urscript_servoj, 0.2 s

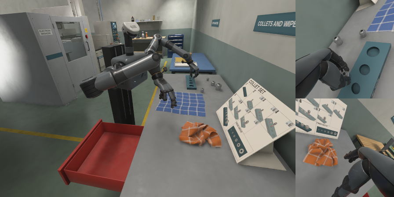R joints 43 87 -21 128 -114 96 -105, 470 -249 1040, 3 -1 -100, 88 -47 3, 96, tips 17 -13 122, 29 106 123, 6 107 125, -13 40 67. L joints 42 125 -66 114 126 -28 -22, 446 527 929, -3 1 -100, -98 21 3, 12, tips 17 -31 123, 25 -61 125, 6 -59 125, -14 -42 56. Torso joints 606. Base. Camera 726 -881 1430, -46 75 -48, 87 50 -5
servoj([0.7506, 1.5178, -0.3583, 2.2300, -1.9934, 1.6775, -1.8410]) # right
rq_move(0) # right
set_thumb([0.017, -0.013, 0.122]) # right
set_index([0.029, 0.106, 0.123]) # right
set_middle([0.006, 0.107, 0.125]) # right
set_ring([-0.013, 0.040, 0.067]) # right
servoj([0.7276, 2.1735, -1.1591, 1.9939, 2.1999, -0.4920, -0.3863]) # left
rq_move(222) # left
set_thumb([0.017, -0.031, 0.123]) # left
set_index([0.025, -0.061, 0.125]) # left
set_middle([0.006, -0.059, 0.125]) # left
set_ring([-0.014, -0.042, 0.056]) # left
set_torso([0.606])
set_base([0.000, 0.000, 0.0000])

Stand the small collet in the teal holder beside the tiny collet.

servoj([0.7513, 1.5172, -0.3591, 2.2302, -1.9942, 1.6784, -1.8408]) # right
servoj([0.7482, 2.1978, -1.2478, 1.8996, 2.3131, -0.4834, -0.4857]) # left
rq_move(255) # left
set_thumb([0.018, -0.044, 0.120]) # left
set_index([0.024, -0.054, 0.123]) # left
set_middle([0.006, -0.054, 0.122]) # left
set_ring([-0.013, -0.042, 0.056]) # left
set_base([0.000, 0.000, -0.0001])
